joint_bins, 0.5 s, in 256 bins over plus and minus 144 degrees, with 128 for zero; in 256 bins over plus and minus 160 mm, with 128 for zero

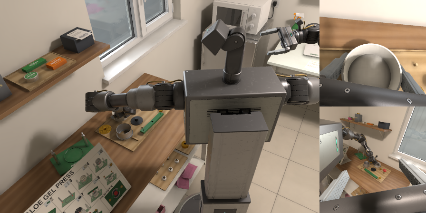R joints 49 66 -7 126 -47 49 -107, 374 -235 556, -4 99 -15, 92 10 38, 110. L joints 46 69 -93 97 -9 -60 -51, 486 594 33, 54 53 -66, 70 -71 0, 100. Torso joints 847. Base. Camera -723 218 1156, 74 6 -66, 2 -100 -7

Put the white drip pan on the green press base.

128 128 128 128 128 128 128 255 130 132 134 134 116 126 134 221 128 128 128 128
